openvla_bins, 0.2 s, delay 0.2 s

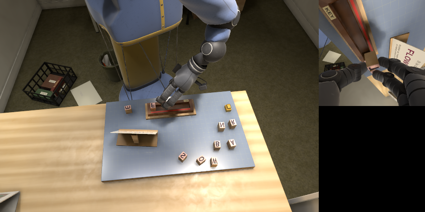R 16 -30 779, -55 54 64, -24 63 -74, 14, tips 0 -19 176, 15 21 178, -15 12 176. Camera 1572, -4 -52 -85

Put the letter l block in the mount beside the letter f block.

127 132 136 129 127 129 0 128 128 128 128 129 128 128 129 128
